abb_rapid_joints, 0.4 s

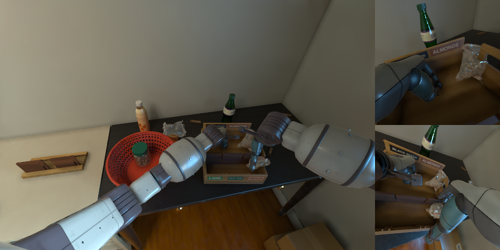R joints 71 47 -78 106 43 -81 73, 643 -183 891, -24 0 -97, 94 -23 -23, 113, tips 22 -10 153, 30 126 155, 6 122 155. L joints 43 10 -43 78 10 -58 59, 778 -60 781, 6 -34 -94, -99 -17 0, 0, tips 17 -49 151, 30 -62 154, 5 -62 153. Torso joints 546. Base. Head 12 44. Camera 130 19 1530, 71 15 -69, 21 -98 0
T_ROB_R: MoveAbsJ [70.6,46.6,-77.7,106.3,43.5,-81.2,73.5], vmax, fine, tool0;
T_ROB_R: g_MoveTo 113.5;
T_ROB_R: Set_thumb [21.6,-9.8,152.9];
T_ROB_R: Set_index [29.5,125.9,154.8];
T_ROB_R: Set_middle [5.7,122.2,155.0];
T_ROB_L: MoveAbsJ [43.5,10.5,-42.7,77.8,10.2,-57.6,58.9], vmax, fine, tool0;
T_ROB_L: g_MoveTo 0.0;
T_ROB_L: Set_thumb [17.2,-49.3,150.5];
T_ROB_L: Set_index [29.7,-62.5,154.2];
T_ROB_L: Set_middle [4.6,-62.2,152.9];
Set_torso [546.0];
Set_base [0.0,0.0,0.0];
Set_head [12.1,44.0];

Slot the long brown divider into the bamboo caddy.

T_ROB_R: MoveAbsJ [70.0,45.7,-77.4,102.0,48.6,-79.4,70.1], vmax, fine, tool0;
T_ROB_R: g_MoveTo 118.5;
T_ROB_R: Set_thumb [21.5,-9.4,152.7];
T_ROB_R: Set_index [29.5,126.0,154.8];
T_ROB_R: Set_middle [6.5,148.8,150.8];
T_ROB_L: MoveAbsJ [44.2,10.1,-42.6,76.8,10.5,-57.4,58.7], vmax, fine, tool0;
T_ROB_L: Set_thumb [16.1,-50.3,150.5];
T_ROB_L: Set_index [29.5,-61.3,153.4];
T_ROB_L: Set_middle [4.1,-64.4,154.6];
Set_torso [543.0];
Set_base [0.2,0.1,0.0];
Set_head [11.9,44.0];
